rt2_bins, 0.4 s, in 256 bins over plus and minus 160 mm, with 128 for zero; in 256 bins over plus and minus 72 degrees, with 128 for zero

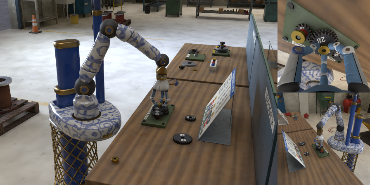R 268 357 937, 0 -1 -100, 64 -77 1, 26, tips 0 -20 146, 18 11 146, -18 11 146. Base. Camera 1531 -663 1648, -77 53 -37, 56 83 1

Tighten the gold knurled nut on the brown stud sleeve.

0 128 128 128 128 128 41 231 128 116 133 142 137 136 113 137 136 128 128 128
